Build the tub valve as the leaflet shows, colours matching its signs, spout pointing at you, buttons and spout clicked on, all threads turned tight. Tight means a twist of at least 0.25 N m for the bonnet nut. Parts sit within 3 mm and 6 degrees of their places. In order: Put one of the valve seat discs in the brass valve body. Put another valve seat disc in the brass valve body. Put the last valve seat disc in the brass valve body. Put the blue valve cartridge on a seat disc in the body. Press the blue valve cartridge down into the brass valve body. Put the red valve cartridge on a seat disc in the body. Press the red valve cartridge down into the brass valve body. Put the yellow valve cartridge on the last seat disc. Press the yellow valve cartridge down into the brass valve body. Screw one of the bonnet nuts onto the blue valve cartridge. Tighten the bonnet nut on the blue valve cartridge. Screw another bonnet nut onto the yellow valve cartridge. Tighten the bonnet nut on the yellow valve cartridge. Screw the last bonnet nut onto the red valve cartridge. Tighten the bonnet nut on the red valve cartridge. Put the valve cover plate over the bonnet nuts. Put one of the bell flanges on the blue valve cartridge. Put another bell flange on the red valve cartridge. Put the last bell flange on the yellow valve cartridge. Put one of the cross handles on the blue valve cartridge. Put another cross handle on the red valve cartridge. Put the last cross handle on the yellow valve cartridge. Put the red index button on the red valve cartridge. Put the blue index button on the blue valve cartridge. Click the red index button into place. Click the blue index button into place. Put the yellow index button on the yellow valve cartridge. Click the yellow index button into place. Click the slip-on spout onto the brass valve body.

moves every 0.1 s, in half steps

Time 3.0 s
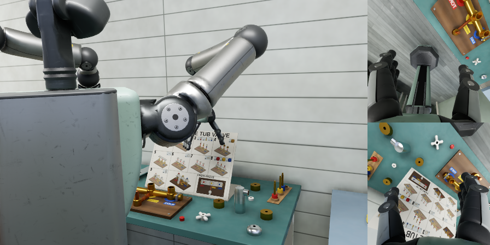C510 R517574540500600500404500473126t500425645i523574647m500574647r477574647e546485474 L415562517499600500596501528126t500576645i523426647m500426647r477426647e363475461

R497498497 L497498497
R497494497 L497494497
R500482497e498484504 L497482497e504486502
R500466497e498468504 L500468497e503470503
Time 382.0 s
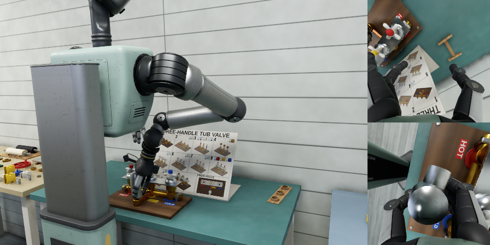C510 R448622541469595504510500599034t500474645i523519645m500526647r477519646e544541537 L439581610500600501470499596090t500555645i523397629m500447647r477397629e372482619

R494498500497470476500t500506499
R496498501500470479500
R494498500500470482500r500501500
R496498498500468482500t500505499m500493498e437464555
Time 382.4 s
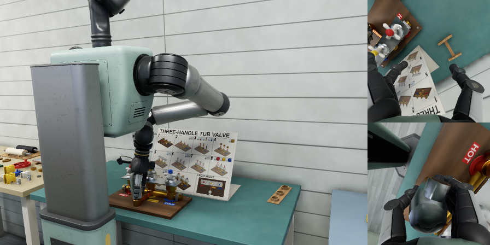C510 R448622542484599498488500599035t500474646i523520646m500526647r477519646e531537551 L439581610500600501470499596090t500555645i523397629m500447647r477397629e372482619

R495498497503466482500i500501500e436450558
R496498498504464486500t500504499m500494498r500501500e445458543
R496500498502464490500e455464531
R497500497502464490500e455460531
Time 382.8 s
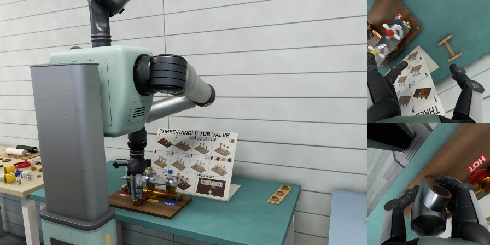C510 R447622542495600498462500593035t500473646i523521646m500526647r477520646e518528560 L439581610500600501470499596090t500555645i523397629m500447647r477397629e372482619

R497498497503464492500t500506498m500493498
R497498497503464495500t500508498i500499500r500499500e472480514
R497498497503462497500m500492498
R499498498502462499500i500498499
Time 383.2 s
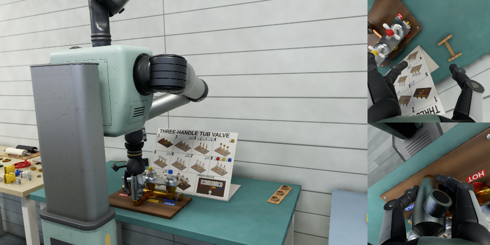C510 R447623542499600499438501579035t500473646i523520646m500526647r477519646e511523564 L439581610500600501470499596090t500555645i523397629m500447647r477397629e372482619

R499498498502462499500
R499496498502464499500
R499496498502464499500
R499498498500464500500
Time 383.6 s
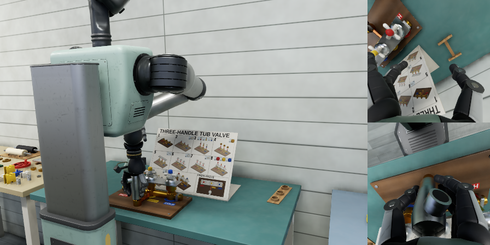C510 R447623542501600499419501559035t500473646i523519646m500526647r477519646e509521565 L439581610500600501470499596090t500555645i523397629m500447647r477397629e372482619

R499498498500462500500
R499496498501462502500e497486503
R499496498501462502500
R499496498500464500500i500501501
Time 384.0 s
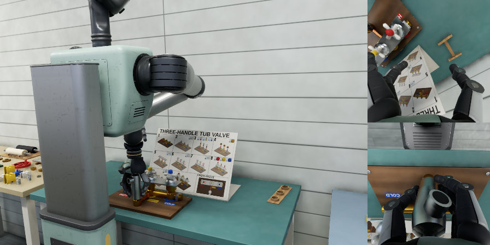C510 R447623542501600500406501534035t500473646i523519646m500525647r477519646e508519566 L439581610500600501470499596090t500555645i523397629m500447647r477397629e372482619

R499498498500464500500
R499498498500466500500i500501500m500493498e506506498
R500496500500472500500t500507498
R500496500501478502500
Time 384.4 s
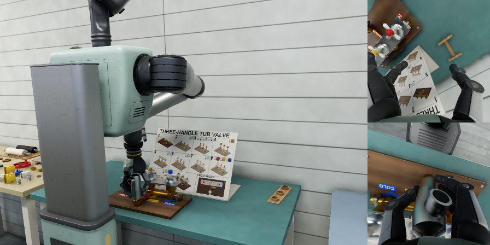C510 R447623542501600499401501511035t500473646i523520646m500525647r477519646e507520566 L439581610500600501470499596090t500555645i523397629m500447647r477397629e372482619

R499498498501484502500
R499498498500492500500t500508498
Ri500499500
hold
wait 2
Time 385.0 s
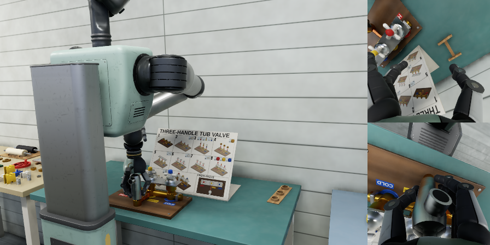C510 R447623542501600499400501505035t500473646i523519646m500526647r477519646e507519566 L439581610500600501470499596090t500555645i523397629m500447647r477397629e372482619

R499506498498500501500
R500514500
R498518501
R500522500
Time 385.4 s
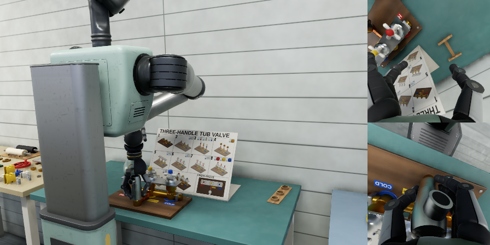C510 R447625542501600499400501505034t500473646i523519646m500525647r477519646e508521565 L439581610500600501470499596090t500555645i523397629m500447647r477397629e372482619

R499522498t500508498
R499522498t500509498
R499524498t500510497m500493499r500499499
R500526497
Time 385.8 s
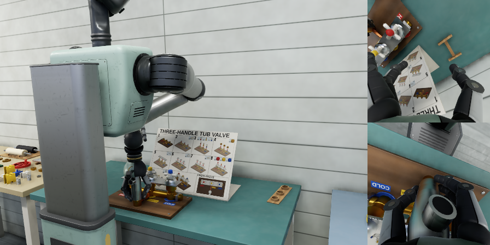C510 R447627542501600499400501504034t500473645i523519646m500525646r477519646e508522565 L439581610500600501470499596090t500555645i523397629m500447647r477397629e372482619

R500528497i500499500
R499526498t500512497m500492499r500499500
Rt500514496i500498499m500491498r500498500
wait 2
R499524498t500507498m500495499
R499520498t500499500i500501501m500500501r500501500
R499514498m500501500r500502500
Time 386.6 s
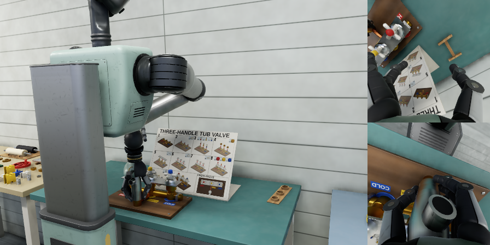C510 R447627542501600499400501504036t500472645i523518645m500526647r477517645e508522565 L439581610500600501470499596090t500555645i523397629m500447647r477397629e372482619

R499510498i500502501
R499506498t500499500i500502500m500501499r500502500
R500502497i500502500m500502500r500503500
Rt500496500i500506500m500505500r500506500
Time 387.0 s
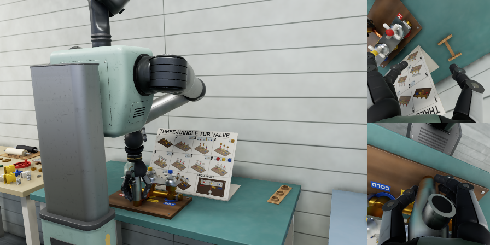C510 R447626542500600499400500505039t500471645i523520646m500527647r477519645e508522565 L439581610500600501470499596090t500555645i523397629m500447647r477397629e372482619

R500500497t500492500i500512501m500508500r500513501
R500482497t500489500i500515501m500510500r500515501
R500462497i500513501m500509500r500514501
R500438497t500495500m500505500e501450507
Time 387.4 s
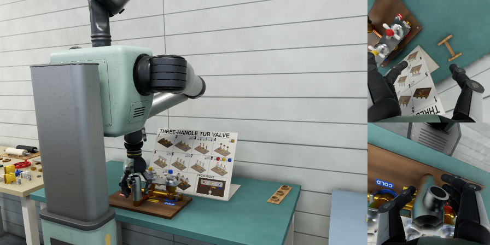C510 R447621542500600499400501505058t500461645i523535647m500537647r477535646e508520565 L439581610500600501470499596090t500555645i523397629m500447647r477397629e372482619

R500420497t500501500i500502500m500499500r500502501e501434507
R500406497t500498500i500503500m500501500r500503500e498400507 Le503500500
R503400497t500495500i500506500m500505500r500506500e506392500
R521398503t500491500i500510500m500509500r500510500e532404485
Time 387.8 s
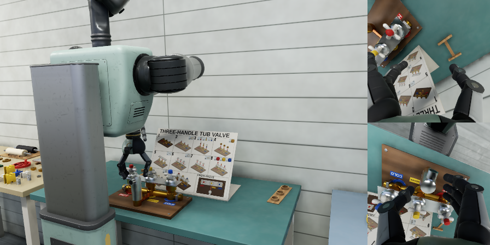C510 R448601543501600499400501505064t500459645i523540647m500540647r477540647e508500567 L439581610500600501470499596090t500555645i523397629m500447647r477397629e372481619

R542408511t500489500i500511500m500511500r500511500e562422470
R565424520503500500500t500488500i500512500m500511500r500511500e585428455
R580444526r500508500e589422441
R582458527e587432435
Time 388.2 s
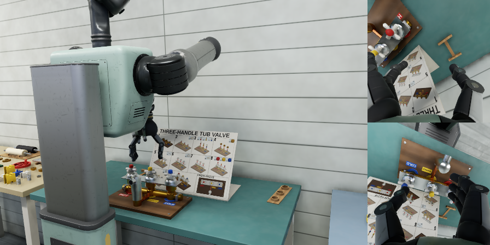C510 R462585548501600500400500505087t500447645i523552647m500552647r477552647e524483558 L439581610500600501470499596090t500555645i523397629m500447647r477397629e372482619

R571470523502500499500
R557480520
R544486514
R522494507
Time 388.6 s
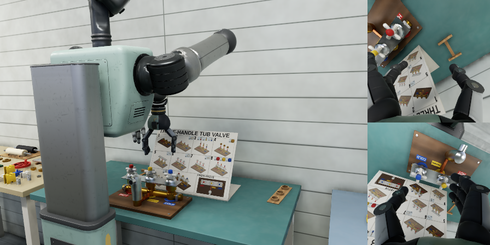C510 R473581552501600501400501505089t500446645i523553647m500552647r477553647e537477547 L439581610500600501470499596090t500555645i523397629m500447647r477397629e372481619

R507498502
hold
hold
hold
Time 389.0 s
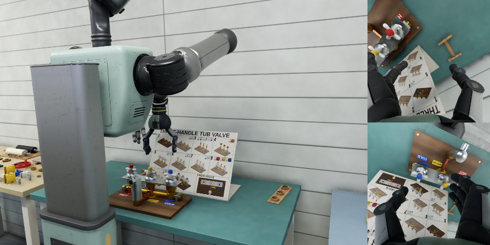C510 R473581552501600501400501505089t500446645i523553647m500552647r477553647e538477547 L439581610500600501470499596090t500555645i523397629m500447647r477397629e372481619

hold
hold
hold
hold
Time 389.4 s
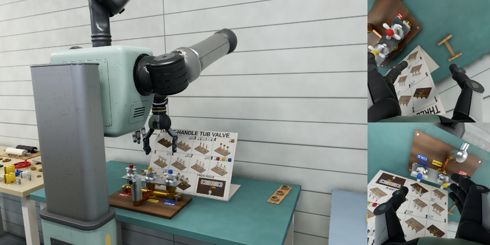C510 R473581552501600501400501505089t500446645i523553647m500552647r477553647e538477547 L439581610500600501470499596090t500555645i523397629m500447647r477397629e372481619

hold
hold
hold
hold
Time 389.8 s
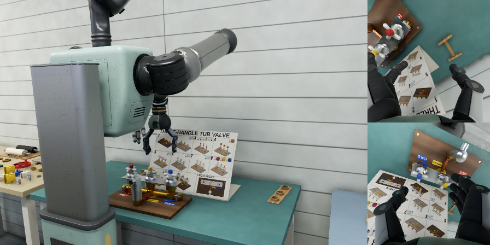C510 R473581552501600501400501505089t500446645i523553647m500552647r477553647e538477547 L439581610500600501470499596090t500555645i523397629m500447647r477397629e372481619

done
